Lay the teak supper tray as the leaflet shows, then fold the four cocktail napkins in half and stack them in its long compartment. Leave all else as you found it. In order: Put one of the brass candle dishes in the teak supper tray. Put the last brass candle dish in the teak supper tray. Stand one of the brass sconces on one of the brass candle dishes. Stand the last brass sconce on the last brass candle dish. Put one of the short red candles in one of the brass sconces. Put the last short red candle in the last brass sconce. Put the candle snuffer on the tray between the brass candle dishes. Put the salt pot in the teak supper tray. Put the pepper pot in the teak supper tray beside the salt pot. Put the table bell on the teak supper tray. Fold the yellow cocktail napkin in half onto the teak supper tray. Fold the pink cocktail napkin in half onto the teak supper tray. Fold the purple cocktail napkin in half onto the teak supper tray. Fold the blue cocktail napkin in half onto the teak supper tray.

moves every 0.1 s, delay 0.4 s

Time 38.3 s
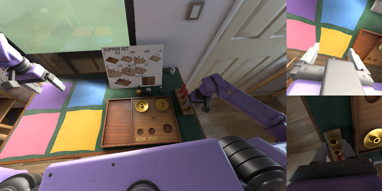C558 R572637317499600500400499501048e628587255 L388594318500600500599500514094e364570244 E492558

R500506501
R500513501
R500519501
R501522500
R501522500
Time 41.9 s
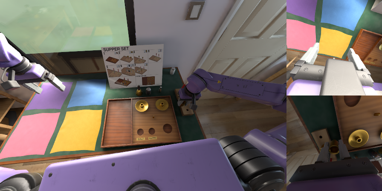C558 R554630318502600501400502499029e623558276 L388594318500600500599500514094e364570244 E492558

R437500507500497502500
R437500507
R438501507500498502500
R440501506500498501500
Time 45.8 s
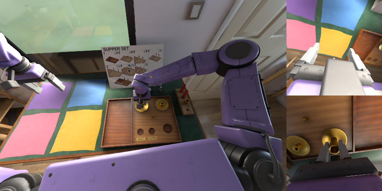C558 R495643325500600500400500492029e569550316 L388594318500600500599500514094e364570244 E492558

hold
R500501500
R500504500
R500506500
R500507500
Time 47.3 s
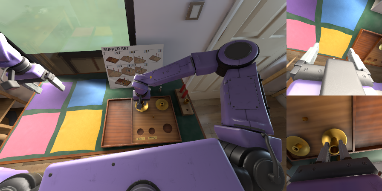C558 R495644325500600501400500493029e569550317 L388594318500600500599500514094e364570244 E492558

hold
hold
hold
hold
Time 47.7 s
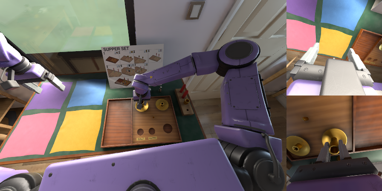C558 R495643324500600500400500492029e569550316 L388594318500600500599500514094e364570244 E492558

R500501500
R500503500
hold
hold
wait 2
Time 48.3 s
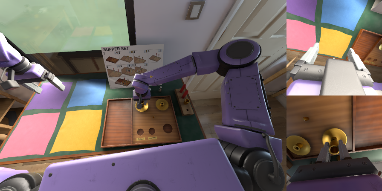C558 R495642324500600500400500492029e569549316 L388594318500600500599500514094e364570244 E492558

R500501499500500500519
hold
hold
R500500500
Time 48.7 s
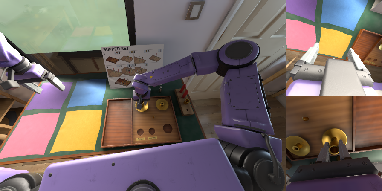C558 R495643325500600500400500492029e569550316 L388594318500600500599500514094e364570244 E492558

hold
hold
R500491500
R500482500
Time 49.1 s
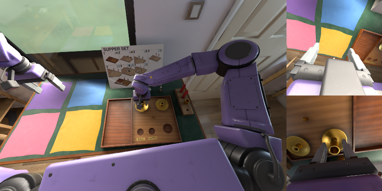C558 R495644324500600500400500492048e569550316 L388594318500600500599500514094e364570244 E492558

R501471500
R504464500
R517466500500501500500
R532471500500502500500
R547482500
R556490501500503500500
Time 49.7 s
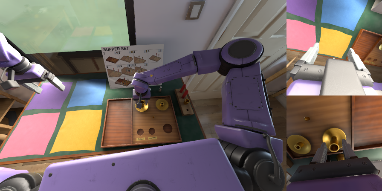C558 R495639324500600500400500492048e570548316 L388594318500600500599500514094e364570244 E492558

R561496501
R562499501500503500500
R563500500499503499500
R563500500499503499500
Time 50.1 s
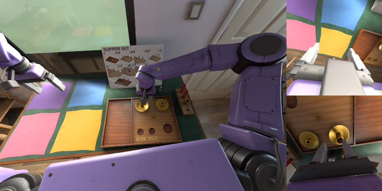C558 R502630325500600500400500494048e579543311 L388594318500600500599500514094e364570244 E492558

R563500500499503499500
R563500500
R563500501500503499500
R563500501
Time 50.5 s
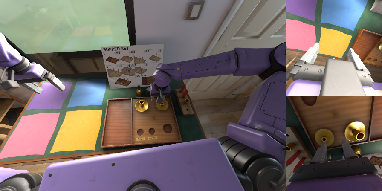C558 R521629325499600501400499496048e596543303 L388594318500600500599500514094e364570244 E492558

R563501503500502499500
R562502505
R560504507
R556507508
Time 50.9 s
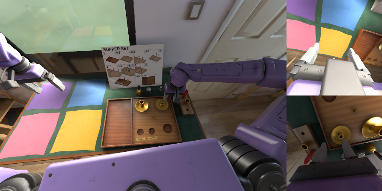C558 R540629325499600500400499499048e612547290 L388594318500600500599500514094e364570244 E492558

R545516507
R532524506
R518527504
R509525503
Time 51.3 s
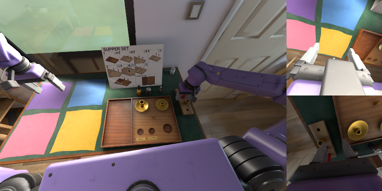C558 R559629327499600501400499501048e624558275 L388594318500600500599500514094e364570244 E492558

R503517501
R501509501
hold
hold
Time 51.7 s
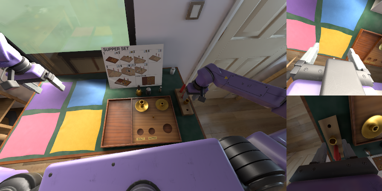C558 R570634329499600500400499501048e627568268 L388594318500600500599500514094e364570244 E492558

hold
R500505500
R500511500
R500516500
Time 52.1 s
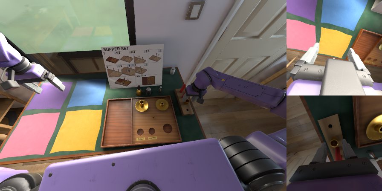C558 R571638329500600500400500501048e627567269 L388594318500600500599500514094e364570244 E492558

R500519500
R500518500
R500516500
hold
hold
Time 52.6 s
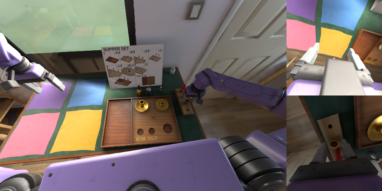C558 R571641329500600500400500501048e627566270 L388594318500600500599500514094e364570244 E492558

R500502500
hold
hold
hold
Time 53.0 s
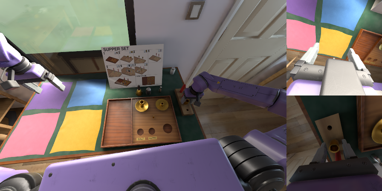C558 R571646329500600500400500501048e626565271 L388594318500600500599500514094e364570244 E492558

R500500500500501500460
R500500500500501500460
R500500500500500500463
hold
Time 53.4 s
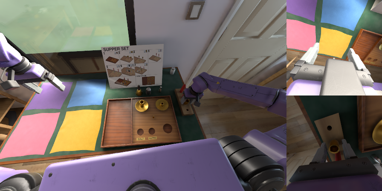C558 R571647329500600500400500501048e626565272 L388594318500600500599500514094e364570244 E492558

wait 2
R500492500
R500483500
R500471500
R497463499
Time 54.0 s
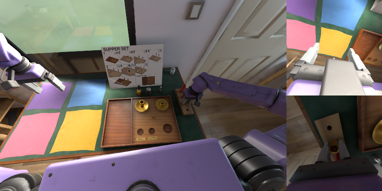C558 R571647329500600500400500501029e626565272 L388594318500600500599500514094e364570244 E492558

R486461497
R473463494500499500500
R459472493500498500500e485463525
R449481494500497500500e478459535
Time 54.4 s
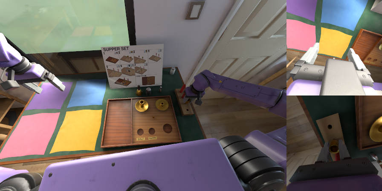C558 R571641329500600500400500501029e627566270 L388594318500600500599500514094e364570244 E492558

R442490495500496500500e471460543
R439496497499495501500
R439500498500495501500
R441502499500495502500
